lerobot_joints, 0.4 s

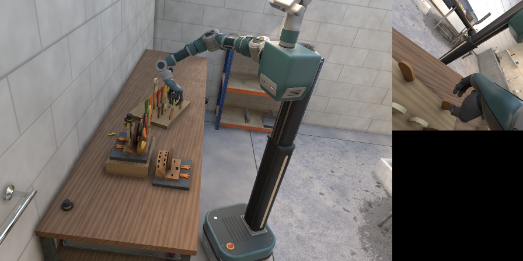R joints 61 73 -94 66 126 -87 -162, 374 -445 121, 15 22 -96, -75 66 3, 25, tips 15 27 124, 24 67 126, 6 67 126, -10 40 66, -21 39 60. Torso joints 861. Base. Camera 907 1035 960, -36 -76 -54, -93 35 13
{"j1.pos": 60.9, "j2.pos": 72.5, "j3.pos": -93.6, "j4.pos": 65.9, "j5.pos": 126.2, "j6.pos": -86.8, "j7.pos": -161.6, "grip.pos": 26, "thumb_x.pos": 15.3, "thumb_y.pos": 26.9, "thumb_z.pos": 124.2, "index_x.pos": 23.6, "index_y.pos": 67.0, "index_z.pos": 125.7, "middle_x.pos": 6.0, "middle_y.pos": 67.5, "middle_z.pos": 125.5, "ring_x.pos": -9.6, "ring_y.pos": 40.3, "ring_z.pos": 66.1, "little_x.pos": -21.5, "little_y.pos": 39.2, "little_z.pos": 59.9, "t1.pos": 861.1, "forward.pos": 0.0, "left.pos": 0.0, "turn_left.pos": 0.0}

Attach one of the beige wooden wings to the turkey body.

{"j1.pos": 59.5, "j2.pos": 68.7, "j3.pos": -96.0, "j4.pos": 61.3, "j5.pos": 128.2, "j6.pos": -84.4, "j7.pos": -164.0, "grip.pos": 24, "thumb_x.pos": 15.3, "thumb_y.pos": 28.9, "thumb_z.pos": 124.2, "index_x.pos": 23.6, "index_y.pos": 65.0, "index_z.pos": 125.7, "middle_x.pos": 6.0, "middle_y.pos": 64.5, "middle_z.pos": 125.5, "ring_x.pos": -9.6, "ring_y.pos": 40.3, "ring_z.pos": 65.7, "little_x.pos": -21.3, "little_y.pos": 39.2, "little_z.pos": 60.0, "t1.pos": 862.7, "forward.pos": 0.0, "left.pos": 0.0, "turn_left.pos": 0.0}
